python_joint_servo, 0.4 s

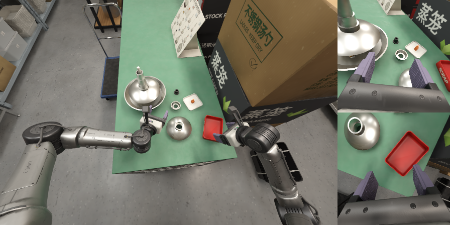R joints 9 37 -13 134 47 -96 1, 404 -231 161, 36 31 -88, 64 -76 0, 74. L joints 57 37 -96 124 -19 -73 -89, 486 71 157, 91 -26 -32, -28 -96 0, 73. Torso joints 467. Base. Camera 221 4 714, 43 3 -90, 6 -100 0
right.servo_j([0.149, 0.647, -0.231, 2.343, 0.820, -1.668, 0.020])
right.gripper.move(0.074)
left.servo_j([0.991, 0.653, -1.684, 2.156, -0.337, -1.268, -1.553])
left.gripper.move(0.073)
torso.move(0.467)
base.move(0.000, 0.000, 0.000)

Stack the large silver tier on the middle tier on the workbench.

right.servo_j([0.149, 0.648, -0.230, 2.342, 0.820, -1.669, 0.020])
left.servo_j([1.092, 0.922, -1.664, 2.108, -0.274, -0.944, -1.501])
